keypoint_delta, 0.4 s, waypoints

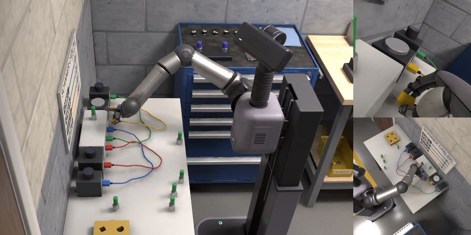R -204 1261 1472, -37 93 -1, 0 1 100, 15, tips 11 27 104, 20 53 105, 5 54 105, -8 37 47. Base. Camera 1311, 3 64 77, 100 -5 0

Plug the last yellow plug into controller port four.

R486500500500500515500500485t502520492i498488496m500491496r500500500 B500500500
